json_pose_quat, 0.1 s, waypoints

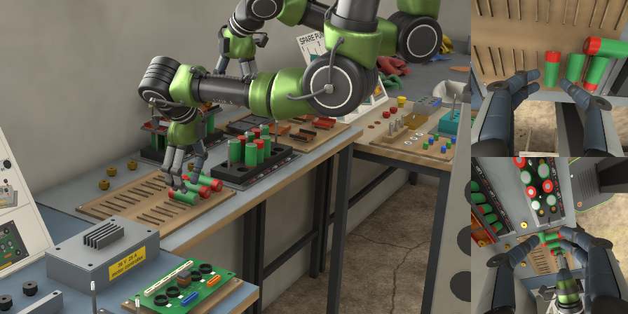R 419 -38 1049, 1 0 -100, -94 35 -1, 31, tips 0 -24 145, 12 23 147, -12 23 147. L 448 133 907, 0 0 -100, -17 -98 0, 30, tips 0 24 145, 12 -23 147, -12 -23 147. Base. Camera -150 1258 1463, 37 -85 -37, -91 -41 2
{"right": {"position": [0.419, -0.038, 1.049], "rotation": [0.005, -0.571, 0.821, -0.001], "gripper": 0.031, "thumb": [0.000, -0.024, 0.145], "index": [0.012, 0.023, 0.147], "middle": [-0.012, 0.023, 0.147]}, "left": {"position": [0.448, 0.133, 0.907], "rotation": [0.001, -0.996, 0.087, 0.000], "gripper": 0.030, "thumb": [0.000, 0.024, 0.145], "index": [0.012, -0.023, 0.147], "middle": [-0.012, -0.023, 0.147]}, "base": [0.000, 0.000, 0.000]}

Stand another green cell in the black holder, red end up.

{"right": {"gripper": 0.030, "thumb": [0.000, -0.025, 0.146], "index": [0.012, 0.024, 0.147]}, "left": {"position": [0.449, 0.131, 0.903], "rotation": [0.000, -0.996, 0.086, -0.006], "thumb": [0.000, 0.023, 0.145], "index": [0.012, -0.022, 0.147]}}
